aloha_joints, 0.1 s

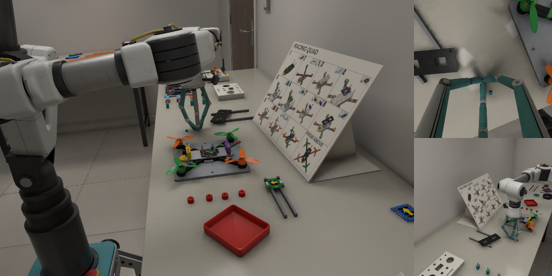R joints 108 8 -95 86 -83 87 46, 511 127 13, 1 0 -100, -86 -51 -1, 4, tips 0 -9 199, 7 4 199, -7 4 199. Torso joints 211. Base. Camera 468 -859 428, 7 90 -42, 99 -11 -8
[1.879, 0.146, -1.654, 1.496, -1.453, 1.513, 0.802, 0.02, 0.000, -0.009, 0.199, 0.007, 0.004, 0.199, -0.007, 0.004, 0.199, 0.211, 0.000, 0.000, 0.000]

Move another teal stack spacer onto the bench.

[1.879, 0.147, -1.654, 1.496, -1.453, 1.513, 0.802, 0.01, 0.000, -0.010, 0.199, 0.007, 0.004, 0.200, -0.007, 0.004, 0.200, 0.211, 0.000, 0.000, 0.000]
